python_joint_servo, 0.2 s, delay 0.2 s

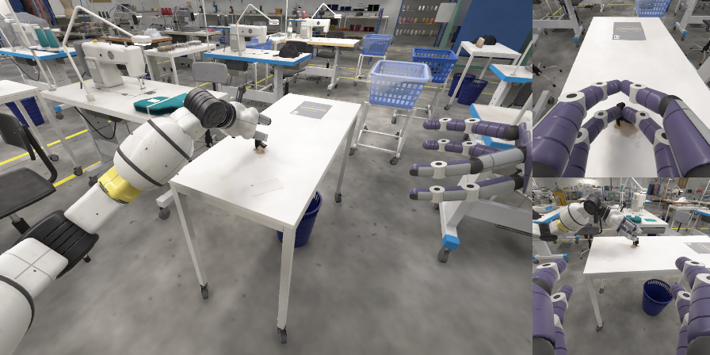R joints 35 55 -5 117 105 -64 63, 695 -317 974, 44 85 -30, 89 -45 4, 202, tips 29 -117 235, 29 116 235, -29 116 235, -29 -116 235. L joints 66 22 -45 85 -142 64 -68, 1057 132 854, 79 -33 -52, -39 -92 0, 0, tips 29 8 235, 29 -10 236, -29 -11 236, -29 14 235. Torso joints 387. Camera 172 9 1265, 80 8 -59, 10 -99 0
right.servo_j([0.612, 0.953, -0.084, 2.038, 1.835, -1.121, 1.097])
right.gripper.move(0.202)
right.move_thumb(0.029, -0.117, 0.235)
right.move_index(0.029, 0.116, 0.235)
right.move_middle(-0.029, 0.116, 0.235)
right.move_ring(-0.029, -0.116, 0.235)
left.servo_j([1.157, 0.382, -0.787, 1.488, -2.481, 1.125, -1.184])
left.gripper.move(0.000)
left.move_thumb(0.029, 0.008, 0.235)
left.move_index(0.029, -0.010, 0.236)
left.move_middle(-0.029, -0.011, 0.236)
left.move_ring(-0.029, 0.014, 0.235)
torso.move(0.387)

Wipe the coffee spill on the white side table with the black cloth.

right.servo_j([0.613, 0.953, -0.085, 2.038, 1.834, -1.122, 1.098])
left.servo_j([1.139, 0.516, -0.744, 1.693, -2.386, 1.239, -1.164])
left.move_thumb(0.029, -0.022, 0.219)
left.move_index(0.029, 0.035, 0.210)
left.move_middle(-0.029, 0.032, 0.211)
left.move_ring(-0.029, -0.030, 0.212)
